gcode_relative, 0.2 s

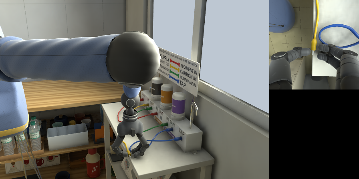R 537 -362 9, 0 1 -100, 98 -21 -1, 20, tips 0 -22 158, 15 21 160, -15 21 160. Base. Camera 111 -1188 641, 45 83 -33, 88 -48 0

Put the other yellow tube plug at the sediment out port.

G91 G1 X0.8 Y5.2 Z-0.7 A0.0 B0.0 C0.0 S20.3
